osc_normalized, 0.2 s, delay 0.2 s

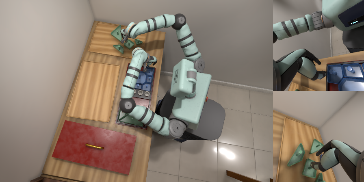R 679 -231 128, 0 1 -100, 82 -57 -1, 13, tips 13 21 104, 13 57 106, 6 36 62. L 425 -122 114, 0 0 -100, 62 78 0, 14, tips 12 -21 105, 13 -58 105, 5 -37 62. Base. Camera 352 363 978, 10 -30 -95, -92 -40 3

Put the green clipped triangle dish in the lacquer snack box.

[0.000, 0.000, 0.000, 0.000, 0.000, 0.000, 0.67, 0.000, 0.000, 0.000, 0.000, 0.000, 0.000, 0.000, 0.000, 0.000, -0.001, 0.000, 0.005, 0.000, 0.000, 0.000, 0.65, 0.000, 0.000, 0.000, 0.000, 0.000, 0.000, 0.000, 0.000, 0.000, 0.000, 0.000, 0.000]
